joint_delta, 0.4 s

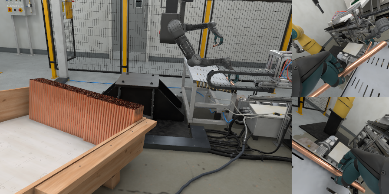R joints 31 11 -37 71 6 -59 36, 647 -117 524, 1 0 -100, 100 -1 1, 29, tips 15 24 124, 21 69 126, 4 69 125, -12 70 122. L joints 60 69 -54 111 75 -65 12, 545 289 811, -1 1 -100, -88 47 1, 14, tips 14 -33 124, 21 -61 125, 4 -62 124, -13 -60 122. Torso joints 128. Base. Camera -51 -2215 1145, -6 92 -38, 100 9 4

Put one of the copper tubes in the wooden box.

R493503501499497510503500t500500500m500500500 L500501500499501500498486t500481493i499513495m500502499r501504498
